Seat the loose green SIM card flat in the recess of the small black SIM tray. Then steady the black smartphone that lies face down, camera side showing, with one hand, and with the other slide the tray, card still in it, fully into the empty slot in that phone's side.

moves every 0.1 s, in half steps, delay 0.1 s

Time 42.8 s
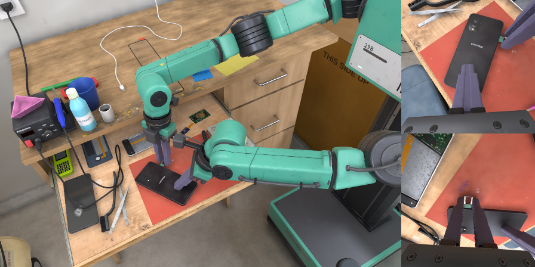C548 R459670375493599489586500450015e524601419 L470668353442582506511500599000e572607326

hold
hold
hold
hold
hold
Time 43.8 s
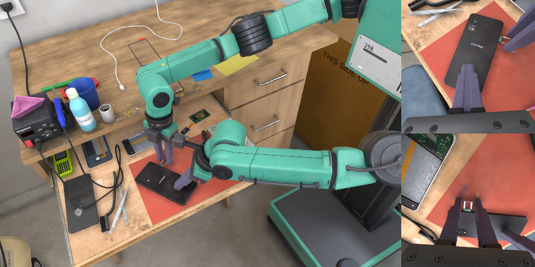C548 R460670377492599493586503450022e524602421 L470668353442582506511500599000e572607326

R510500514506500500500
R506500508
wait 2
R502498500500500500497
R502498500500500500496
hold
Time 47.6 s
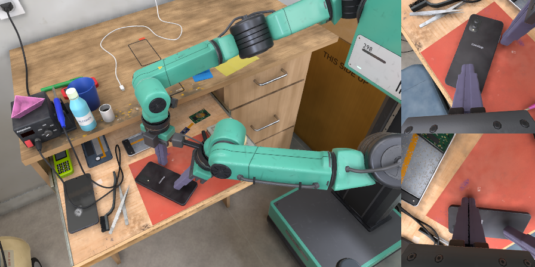C548 R459669375492600496586505449015e524599415 L470666353443582506510500599000e572607325

R512452506493500520540 L526446499500500500540
R514446502487500530500 L528442497500500500540
R516444495483500537500 L528444497500500500531e509500474
R514454494485500533500 L524454497
R510466494489498524500 L516468497
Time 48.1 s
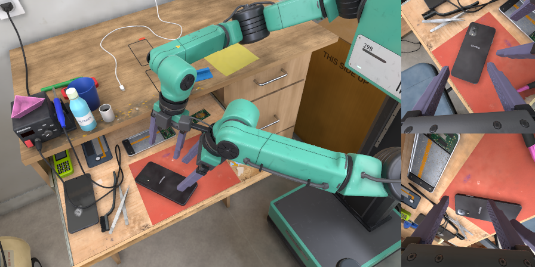C548 R462656376468594487583521448070e526603438 L476652352443582506510500599070e574607316

R506482494494498512500 L508482496
hold
hold
hold
hold
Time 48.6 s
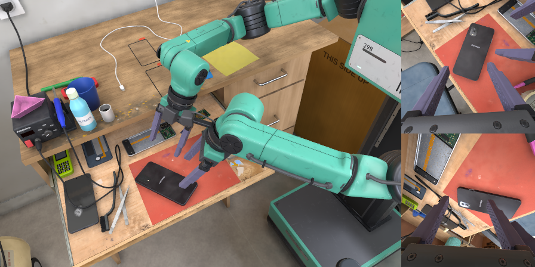C548 R462653375461591484581525447070e528603444 L477649352443582506510500599070e575606314

hold
L504496500
L506496500
hold
hold
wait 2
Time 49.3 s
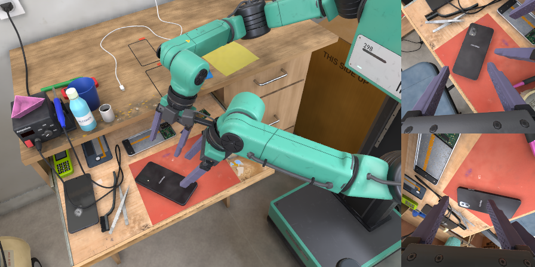C548 R462653375461591484581525448070e528603444 L477649352443582506510500599070e575606314

hold
hold
hold
hold
hold
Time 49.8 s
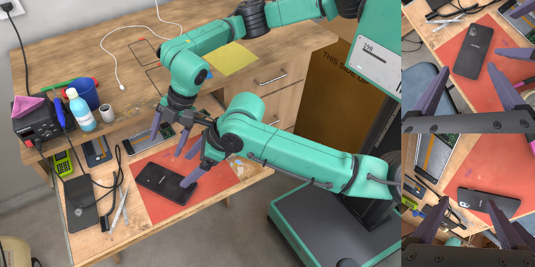C548 R462653375461591484581525448070e528603444 L477649352443582506510500599070e575606314

done
